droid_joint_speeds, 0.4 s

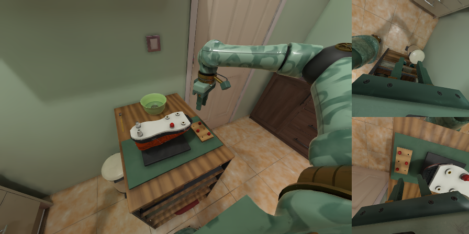R joints 121 59 -112 101 134 -103 46, 487 -333 229, 0 1 -100, -43 90 1, 36. L joints 94 71 -71 104 130 -125 -4, 475 413 262, 13 5 -99, 97 18 14, 34. Torso joints 311. Base. Head -26 43. Camera 151 -37 553, 66 -33 -68, -44 -90 0

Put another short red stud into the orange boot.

[-0.69, 0.10, 0.27, -0.18, -0.52, 0.35, -2.43, 0.67, 0.00, 0.00, 0.00, 0.00, 0.00, 0.00, 0.00, 0.69, -0.001, 0.000, 0.000, 0.000, 0.00, 0.00]
